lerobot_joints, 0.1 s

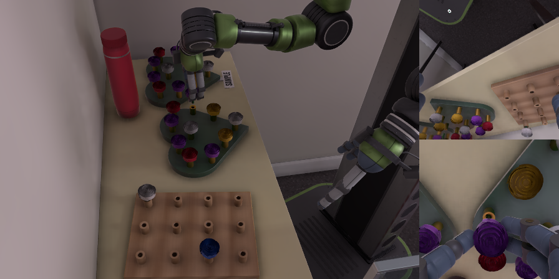R joints 8 -9 114 -41 -103 -98, 385 -334 98, 0 0 -100, 18 98 0, 25, tips 0 -21 145, 12 21 147, -12 21 146. L joints -28 -42 143 -25 -62 -109, 298 118 165, 21 -37 -91, 86 50 0, 126, tips 0 75 145, 12 -74 147, -12 -74 147. Torso joints 681. Base. Camera 746 409 744, -34 -61 -71, -87 49 0
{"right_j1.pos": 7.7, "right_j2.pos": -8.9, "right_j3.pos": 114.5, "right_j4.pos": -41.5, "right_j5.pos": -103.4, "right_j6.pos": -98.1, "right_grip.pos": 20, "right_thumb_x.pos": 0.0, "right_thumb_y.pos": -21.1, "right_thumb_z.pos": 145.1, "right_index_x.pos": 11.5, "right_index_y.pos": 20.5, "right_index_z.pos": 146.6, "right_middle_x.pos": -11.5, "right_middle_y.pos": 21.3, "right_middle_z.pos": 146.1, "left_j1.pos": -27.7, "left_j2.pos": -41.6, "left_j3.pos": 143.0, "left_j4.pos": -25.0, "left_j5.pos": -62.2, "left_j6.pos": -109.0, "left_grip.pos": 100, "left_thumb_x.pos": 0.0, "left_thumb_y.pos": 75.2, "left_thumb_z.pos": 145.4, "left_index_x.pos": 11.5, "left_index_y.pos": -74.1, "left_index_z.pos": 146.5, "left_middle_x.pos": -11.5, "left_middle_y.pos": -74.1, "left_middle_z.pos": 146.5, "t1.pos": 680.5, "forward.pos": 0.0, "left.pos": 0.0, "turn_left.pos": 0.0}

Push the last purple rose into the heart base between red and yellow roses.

{"right_j1.pos": 7.8, "right_j2.pos": -9.2, "right_j3.pos": 113.4, "right_j4.pos": -41.2, "right_j5.pos": -102.2, "right_j6.pos": -97.2, "right_grip.pos": 8, "right_thumb_x.pos": 0.0, "right_thumb_y.pos": -17.8, "right_thumb_z.pos": 144.0, "right_index_x.pos": 11.5, "right_index_y.pos": 16.3, "right_index_z.pos": 145.5, "right_middle_x.pos": -11.5, "right_middle_y.pos": 18.5, "right_middle_z.pos": 145.3, "left_j1.pos": -27.7, "left_j2.pos": -41.6, "left_j3.pos": 143.0, "left_j4.pos": -24.9, "left_j5.pos": -62.1, "left_j6.pos": -109.1, "left_grip.pos": 100, "left_thumb_x.pos": 0.0, "left_thumb_y.pos": 75.2, "left_thumb_z.pos": 145.4, "left_index_x.pos": 11.5, "left_index_y.pos": -74.1, "left_index_z.pos": 146.5, "left_middle_x.pos": -11.5, "left_middle_y.pos": -74.1, "left_middle_z.pos": 146.5, "t1.pos": 680.5, "forward.pos": -0.1, "left.pos": 0.0, "turn_left.pos": 0.0}
